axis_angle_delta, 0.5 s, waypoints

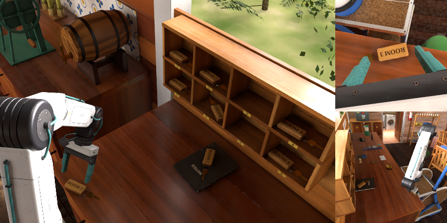R 450 243 64, -52 -23 -82, -40 91 0, 95. Camera 271 -510 1008, 46 57 -68, 77 -63 -1

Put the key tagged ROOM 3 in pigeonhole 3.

position: -1.6 -0.6 -4.2; rotation: -0.02 0.00 1.00 0.4
